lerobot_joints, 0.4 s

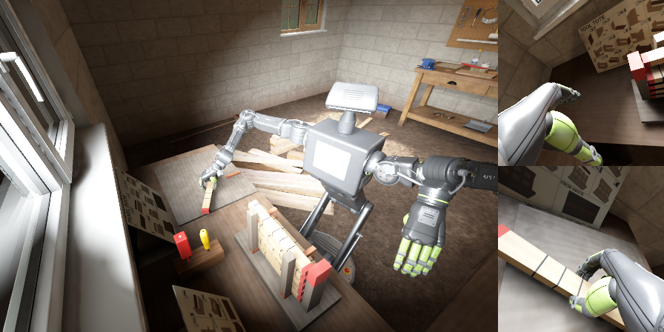R joints 98 80 -115 107 47 -63 84, 459 -480 63, 0 0 -100, 75 -66 0, 30, tips 15 25 124, 23 70 125, 6 70 125, -10 40 60, -21 40 54. L joints 7 110 23 117 96 -82 48, 387 381 361, -1 0 -100, -97 -26 0, 96, tips 15 12 123, 21 -106 124, 4 -106 125, -13 -107 122, -28 -104 102. Torso joints 408. Base. Camera 904 389 896, -52 -62 -59, -75 67 -3
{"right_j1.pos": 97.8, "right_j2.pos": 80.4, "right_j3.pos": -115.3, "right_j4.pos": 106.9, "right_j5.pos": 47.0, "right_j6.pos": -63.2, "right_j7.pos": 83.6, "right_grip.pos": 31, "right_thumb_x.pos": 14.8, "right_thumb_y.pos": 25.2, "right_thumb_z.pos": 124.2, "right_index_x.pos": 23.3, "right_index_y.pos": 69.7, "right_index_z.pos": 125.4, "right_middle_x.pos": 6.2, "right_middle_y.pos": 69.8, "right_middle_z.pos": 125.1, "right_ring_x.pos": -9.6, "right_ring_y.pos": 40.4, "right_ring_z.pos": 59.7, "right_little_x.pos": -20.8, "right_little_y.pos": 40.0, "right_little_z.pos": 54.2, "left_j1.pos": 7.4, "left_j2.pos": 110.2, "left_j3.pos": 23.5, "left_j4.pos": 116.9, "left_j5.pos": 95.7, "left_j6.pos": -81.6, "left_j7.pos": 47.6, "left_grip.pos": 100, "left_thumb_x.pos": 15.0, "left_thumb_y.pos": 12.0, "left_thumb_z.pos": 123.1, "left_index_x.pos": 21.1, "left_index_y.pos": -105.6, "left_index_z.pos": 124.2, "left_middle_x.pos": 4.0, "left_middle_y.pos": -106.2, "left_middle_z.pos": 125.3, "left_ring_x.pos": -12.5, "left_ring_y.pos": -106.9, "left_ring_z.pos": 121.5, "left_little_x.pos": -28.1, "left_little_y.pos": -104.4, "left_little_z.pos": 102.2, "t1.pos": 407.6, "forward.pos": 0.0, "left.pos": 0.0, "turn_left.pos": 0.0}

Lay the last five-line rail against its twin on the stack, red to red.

{"right_j1.pos": 105.6, "right_j2.pos": 81.1, "right_j3.pos": -106.2, "right_j4.pos": 113.5, "right_j5.pos": 57.2, "right_j6.pos": -73.9, "right_j7.pos": 70.8, "right_grip.pos": 15, "right_thumb_x.pos": 19.1, "right_thumb_y.pos": 64.1, "right_thumb_z.pos": 107.1, "right_index_x.pos": 20.8, "right_index_y.pos": 47.2, "right_index_z.pos": 118.2, "right_middle_x.pos": 5.4, "right_middle_y.pos": 49.4, "right_middle_z.pos": 116.9, "right_ring_x.pos": -9.6, "right_ring_y.pos": 41.4, "right_ring_z.pos": 56.7, "right_little_x.pos": -20.7, "right_little_y.pos": 39.8, "right_little_z.pos": 53.1, "left_j1.pos": 7.4, "left_j2.pos": 110.1, "left_j3.pos": 23.4, "left_j4.pos": 116.9, "left_j5.pos": 95.6, "left_j6.pos": -81.6, "left_j7.pos": 47.6, "left_grip.pos": 100, "left_thumb_x.pos": 15.0, "left_thumb_y.pos": 12.0, "left_thumb_z.pos": 123.1, "left_index_x.pos": 21.1, "left_index_y.pos": -105.6, "left_index_z.pos": 124.2, "left_middle_x.pos": 4.0, "left_middle_y.pos": -106.2, "left_middle_z.pos": 125.3, "left_ring_x.pos": -12.6, "left_ring_y.pos": -106.9, "left_ring_z.pos": 121.5, "left_little_x.pos": -28.2, "left_little_y.pos": -104.3, "left_little_z.pos": 102.2, "t1.pos": 407.7, "forward.pos": 0.0, "left.pos": 0.0, "turn_left.pos": 0.0}
